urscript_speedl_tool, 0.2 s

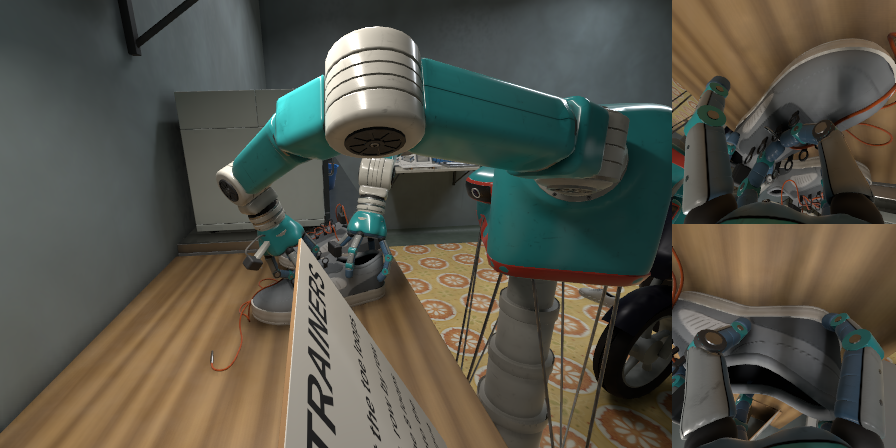R 42 308 628, -20 92 -34, 89 3 -45, 86, tips 0 -54 124, 59 0 123, 0 46 123, -58 0 124. L -72 282 572, 37 91 19, -84 42 -34, 0, tips 0 4 111, 76 0 121, 0 -8 112, -76 0 121. Base. Camera 364, -1 30 95, 100 3 0

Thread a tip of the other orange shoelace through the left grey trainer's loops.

speedl(in_tool([0.000, 0.000, 0.000, 0.00, 0.00, 0.00]), a=5) # right
rq_move(111) # right
set_thumb([0.000, 0.000, 0.000]) # right
set_index([0.000, 0.000, 0.000]) # right
set_middle([0.000, 0.000, 0.000]) # right
set_ring([0.000, 0.000, 0.000]) # right
speedl(in_tool([-0.007, -0.001, 0.003, 0.00, 0.06, 0.02]), a=5) # left
rq_move(255) # left
set_thumb([0.000, 0.069, 0.076]) # left
set_index([0.000, 0.000, 0.000]) # left
set_middle([0.000, -0.100, 0.116]) # left
set_ring([0.000, 0.000, 0.000]) # left
set_base([0.000, 0.000, 0.00])
